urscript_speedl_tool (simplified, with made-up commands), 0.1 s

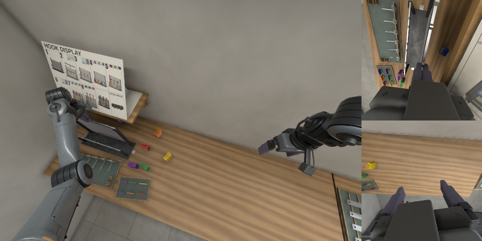R 363 520 143, 0 100 0, 100 0 -7, 94. L -536 685 375, -3 100 1, 31 0 95, 6. Head 4 62. Camera 1005, 0 88 47, 100 0 0

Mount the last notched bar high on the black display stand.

right: speedl(in_tool([0.000, 0.001, 0.000, 0.00, 0.00, 0.00]), a=5)
right: rq_move(0)
left: speedl(in_tool([0.003, 0.008, 0.024, 0.05, -0.10, 0.07]), a=5)
left: rq_move(255)
set_head([0.00, 0.00])
